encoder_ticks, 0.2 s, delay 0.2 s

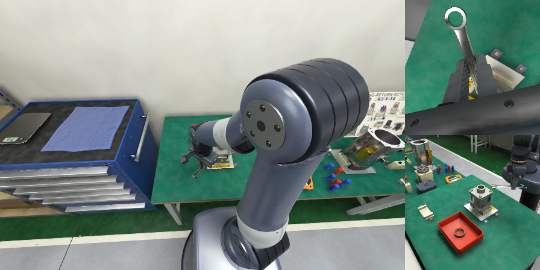R joints -25 19 116 -1 44 -113, 339 130 158, 1 -1 -100, 66 75 0, 12. Torso joints 532. Base. Head -3 50. Camera 17 150 753, 64 -3 -77, -5 -100 0
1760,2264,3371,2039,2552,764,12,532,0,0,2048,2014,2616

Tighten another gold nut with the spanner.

1755,2292,3385,2047,2509,753,0,532,0,0,2048,2015,2615
